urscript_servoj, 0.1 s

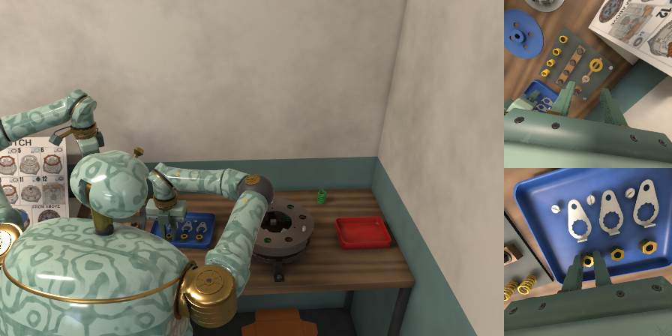R joints 117 7 -101 94 -109 95 45, 485 30 19, 0 0 -100, 21 -98 0, 18. L joints 142 52 -102 103 -110 125 -40, 502 269 200, 1 0 -100, 73 68 0, 44. Torso joints 170. Base. Camera -512 -495 991, 81 22 -55, 27 -96 2
servoj([2.0433, 0.1223, -1.7649, 1.6473, -1.9043, 1.6575, 0.7864]) # right
rq_move(213) # right
servoj([2.4739, 0.9122, -1.7728, 1.8057, -1.9221, 2.1868, -0.6982]) # left
rq_move(153) # left
set_torso([0.170])
set_base([0.000, 0.000, 0.0000])

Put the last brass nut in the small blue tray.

servoj([2.0417, 0.1212, -1.7659, 1.6433, -1.9043, 1.6570, 0.7838]) # right
rq_move(185) # right
set_base([0.000, 0.000, -0.0003])
